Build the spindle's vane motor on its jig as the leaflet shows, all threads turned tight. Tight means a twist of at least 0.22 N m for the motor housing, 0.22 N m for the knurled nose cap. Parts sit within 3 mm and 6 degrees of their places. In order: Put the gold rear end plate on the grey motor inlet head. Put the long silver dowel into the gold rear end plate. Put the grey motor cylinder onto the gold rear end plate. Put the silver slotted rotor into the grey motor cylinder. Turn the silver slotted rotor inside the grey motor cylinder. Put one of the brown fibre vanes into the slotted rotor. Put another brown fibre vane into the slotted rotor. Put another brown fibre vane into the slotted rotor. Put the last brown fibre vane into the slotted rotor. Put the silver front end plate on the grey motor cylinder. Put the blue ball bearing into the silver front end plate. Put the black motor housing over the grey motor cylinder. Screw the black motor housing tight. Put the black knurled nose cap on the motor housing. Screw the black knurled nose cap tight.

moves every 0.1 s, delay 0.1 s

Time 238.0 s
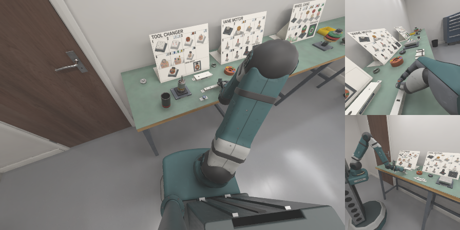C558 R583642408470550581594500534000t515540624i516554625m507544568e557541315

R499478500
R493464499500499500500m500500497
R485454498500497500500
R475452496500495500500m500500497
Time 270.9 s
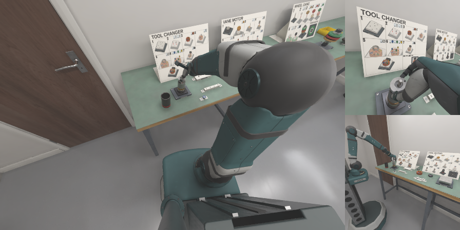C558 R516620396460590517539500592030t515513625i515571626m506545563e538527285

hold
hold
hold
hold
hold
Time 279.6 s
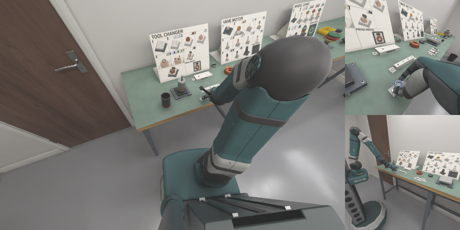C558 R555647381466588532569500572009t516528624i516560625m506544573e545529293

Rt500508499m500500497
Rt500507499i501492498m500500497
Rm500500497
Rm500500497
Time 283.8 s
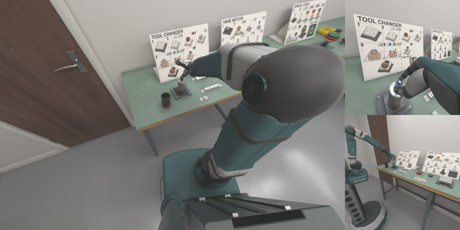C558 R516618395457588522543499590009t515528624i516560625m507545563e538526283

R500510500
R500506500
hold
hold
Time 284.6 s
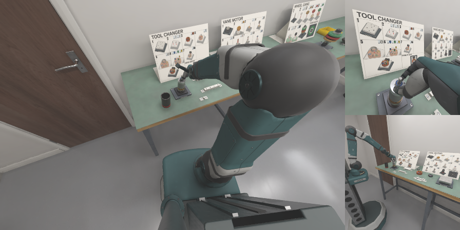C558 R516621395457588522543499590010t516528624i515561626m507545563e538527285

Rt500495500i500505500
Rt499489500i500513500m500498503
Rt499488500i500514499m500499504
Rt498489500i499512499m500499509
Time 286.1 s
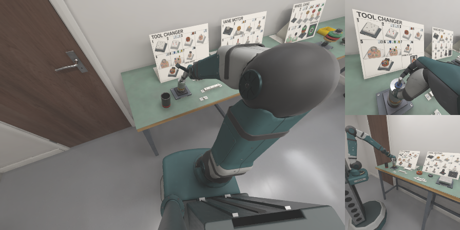C558 R516620395457588522543499590023t515520624i515573625m507543574e538527284

R500475500
R500477500
R500485500
hold
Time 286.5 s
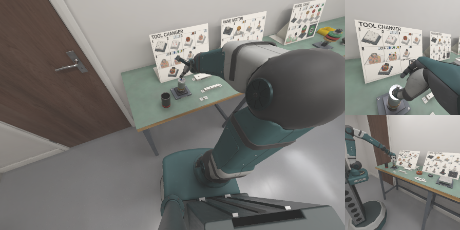C558 R516611395457588522543498590023t515520624i515573625m507543574e539526280

hold
hold
hold
R500507500t500511500i500489500
R500515500
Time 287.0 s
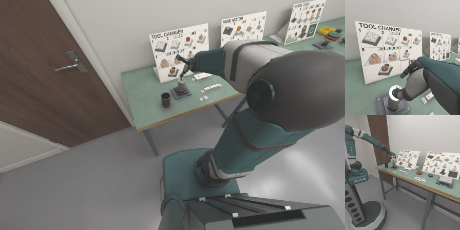C558 R516611395457588522543499590023t515520624i515573625m507543574e539526279

R500519500t499510500i500489500
R500518499t500501499i500497499
R500511499t501505498i501494498m500500497
R500505499t500498500i500499500m499500500
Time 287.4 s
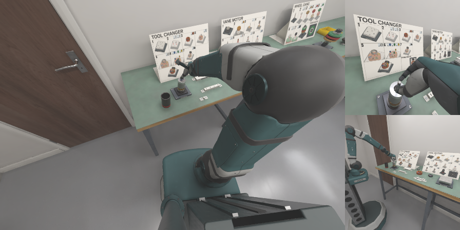C558 R516617395457588522543499590006t515531624i515561625m507543574e538526282

R500504500t500502500i500497500m499500500
R500506500t500504499i500495499m500500497
R500507500
R500506500t500498501i500503501m500500502
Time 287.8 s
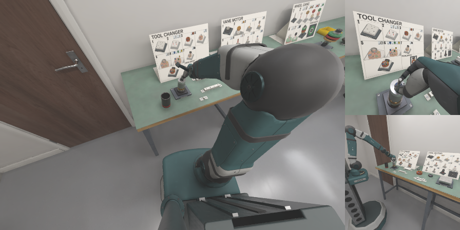C558 R516620395457588522543499590002t515533623i516557624m506543572e538527284

R500504500t500500501i500499500m500500502
Rt499503500i500497499m500500498
Rt499504499m500500497
Rm500500497
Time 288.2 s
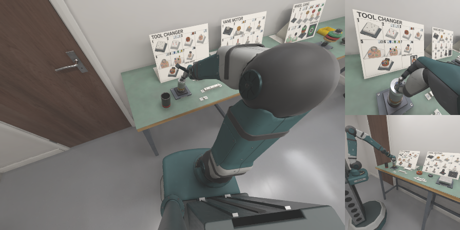C558 R516621395457588522543499590001t517534623i516557624m506543572e538527285

Rt499504499i501496499m500500497
Rm500500497
Rt499503499i500497499
Rt500501500i500499500m500500501
Rt500499500i499502500m500500502
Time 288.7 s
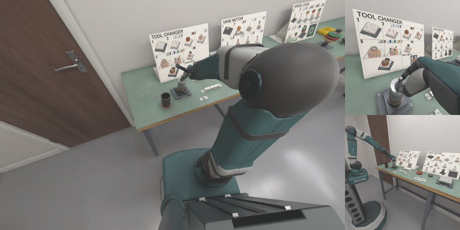C558 R516621395457588522543499590000t517535623i516556624m506544567e538527285

Rt500496500i500504500
Rt500494500i500506500
Rt499485501i499515501m500500502
Rt498482501i499518501
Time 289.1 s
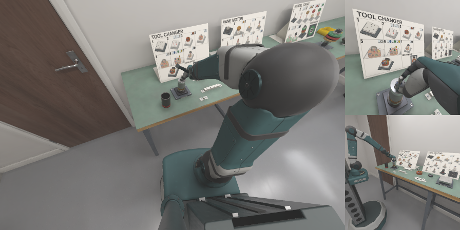C558 R516621395457588522543498590006t517532623i516562624m507544570e538527285

Rt498482502i499517501m500500502
Rt497486501m500500503
Rt498495501i500500501m500500503
Rt500504500i500495500
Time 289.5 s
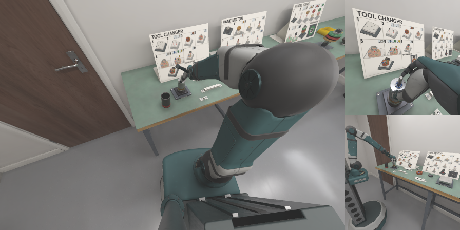C558 R516622395457588522543499590032t515513624i515578625m507544573e538527285

Rt500507500i500495500
hold
Rt500503500
Rt500503500
hold
R500498500
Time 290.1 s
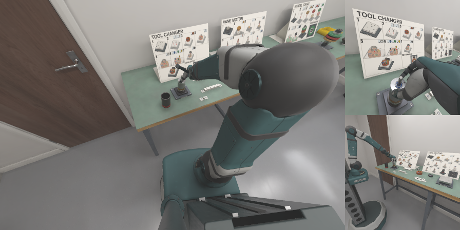C558 R516621395457588522543499590024t515520625i515573625m507544574e538527285

R500490500
R500480500
R500474500t500499500
R500475500t500499500
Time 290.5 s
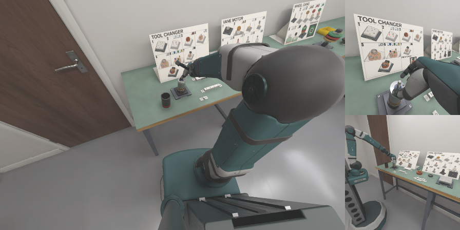C558 R516616395457588522543499590022t515521624i515573625m507544574e538526282

R500485500
R500494500
hold
hold
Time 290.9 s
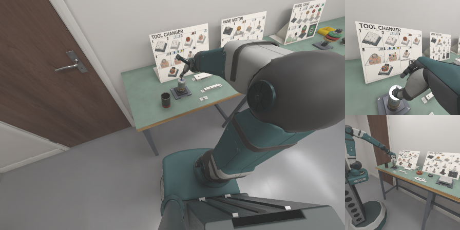C558 R516610395457588522543499590023t515520624i515573625m507544574e539526279

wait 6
Ri500501500m500500501
Rt500493501i501508502m499501510
Rt500482502i504517502m498507530
Rt500474500i506525500m499540547
Rt500475497i506520498m500553539
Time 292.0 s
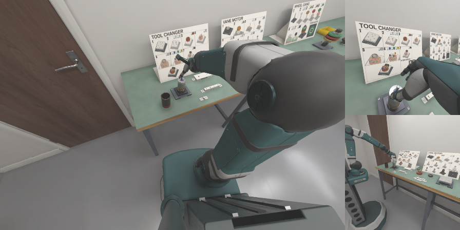C558 R516610395457588522543499590055t515503626i519592627m504554608e539526279

Ri505514497m502551518
Rm502528502
Rm501513498
Rm500505499
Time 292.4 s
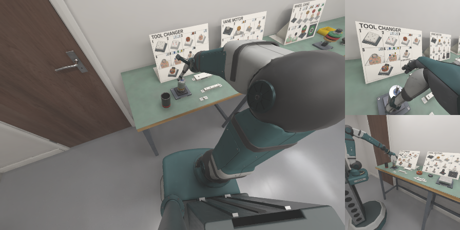C558 R516610395457588522543499590096t515488623i524605624m506605625e539526279

R495497495500499500500t500510501i500489501m500489500
R485489484499496500500t500511501
R475487474499493499500t500507501i500495500m500495500
R469494468499491499500m501500500
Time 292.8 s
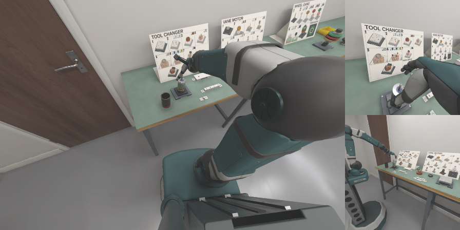C558 R511607389456588519538499593082t515498624i524595626m506596625e539525273

R467506467499490499500t500506501i500498500m500497500
R467514467499489499500t500502500i500498500m500497500
R468520468499490499500t500502500m500499500
R470527471499490500500t500499500m500500499
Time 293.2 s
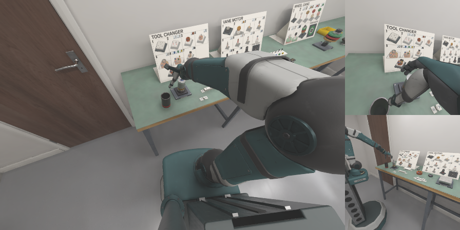C558 R500611377456589512526499597078t515501625i524594626m506594625e540525267

R476530478499492500500t500499500m500500499
R484528486499495500500m500499500
R492520493m500500501
R496510497
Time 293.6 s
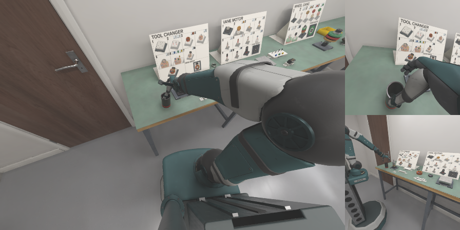C558 R492623369455589507516500599079t515500625i524594626m506594625e540525270

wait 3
R500500500
hold
hold
R500510500
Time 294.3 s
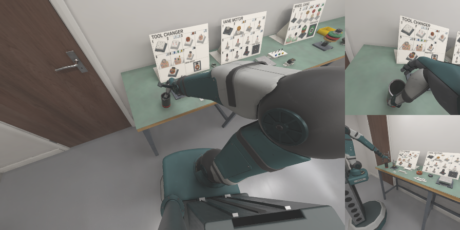C558 R491624369455589507516500599079t515500625i524594626m506594626e539525271

R500519500
R500524500
R500522500
R501514500
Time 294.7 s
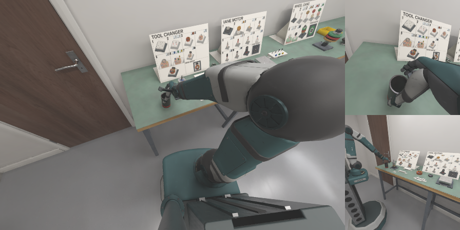C558 R491631369455589507516500599079t515500625i524594626m506594626e538526275

R501506500
hold
Rt500503500i500496500m500495500
hold
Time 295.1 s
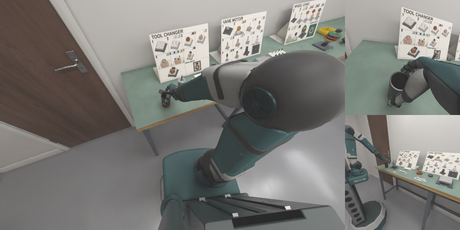C558 R491634369455589507516500599078t515500625i524593626m506593626e536526279

Ri500496500m500495500
Rt500503500i500496500m500495500
Ri500496500m500495500
Ri500496500m500495500
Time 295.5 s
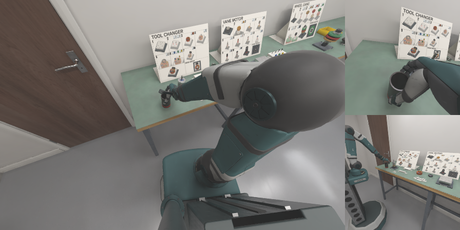C558 R491634369455589507516500599069t515504625i524588625m506587626e536526279

Rt500503500i500495500m500495500
Ri500495500m500495500
Ri500495500m500495500
Rt500503500i500495500m500499500
Ri500495500
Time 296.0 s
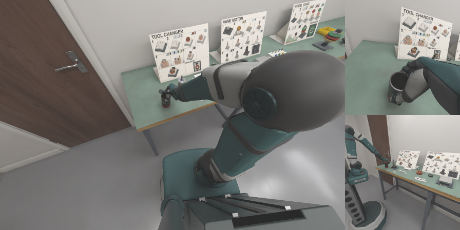C558 R491634369455589507516500599058t515508625i524580626m506581626e536526279

Rt500503500i500501500
Rt500503500i500501500
Rt500504500
hold
Rt500500499m500498500
Rt500507499i500495499m500495498
Rt501515498i499491499m500491498
Rt501521498i499490499m500489498
Rm500490498
Rt501522497i499488499m500487498
hold
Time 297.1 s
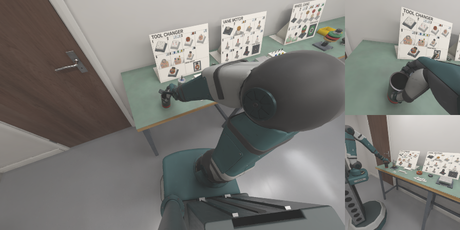C558 R491634369455589507516500599051t515513625i524579626m506579626e536526279

Rm499487497
R500498500
R500488500
R500476500
R503459503501501500500
R508447507500502500500
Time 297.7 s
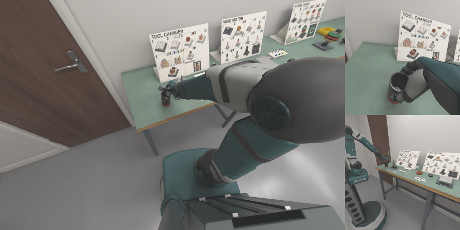C558 R491628369455589507516500599051t514513625i524579626m506579626e538526275

R513443514500504500500
R518447519500506500500
R523453525500507500500
R527457528500508500500
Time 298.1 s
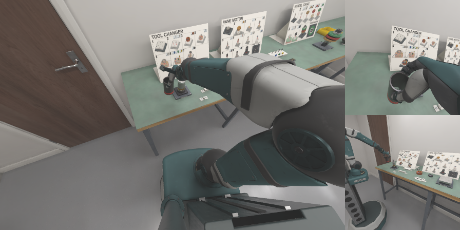C558 R498603377456589511525500597051t514513625i524579626m506579626e542526264

R531462531500509500500
R534469534501510500500
R534485534501509500500t503522496
R531501531500508500500
